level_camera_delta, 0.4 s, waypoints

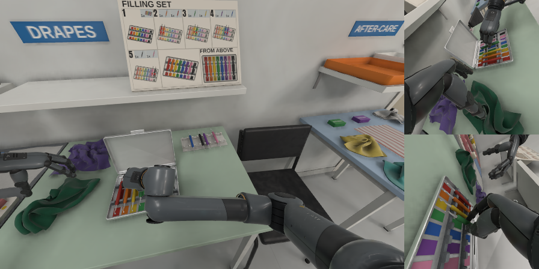R -230 491 323, -9 87 48, -98 -16 12, 0, tips 17 35 123, 24 57 125, 6 45 63, -14 43 56. L -484 411 277, 1 100 -1, -73 0 -69, 94, tips 17 9 123, 29 -102 125, 6 -102 125, -18 -102 121. Base. Head -8 38. Camera 1322, 0 62 79, 100 0 0

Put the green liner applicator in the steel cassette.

R497501499500500500500t503510497i499489496m500500500r500500500 L500500500500500500499t500500500i500500500m500500500r500500500 B500500500 E500500
